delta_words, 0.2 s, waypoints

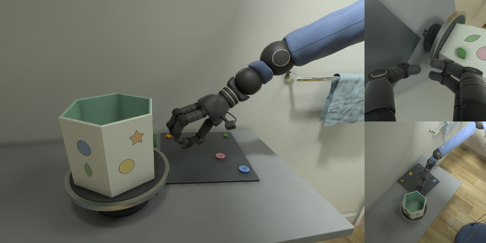R -10 301 531, -76 61 -23, -45 -75 -49, 17, tips 0 -21 159, 15 19 160, -15 19 160. Camera 408, 1 42 91, 100 -2 0

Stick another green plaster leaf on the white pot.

R right 11 down 21 away 52 tipnear 3 cw 6 tipright 18 close 1t500500500i500501500m500500500
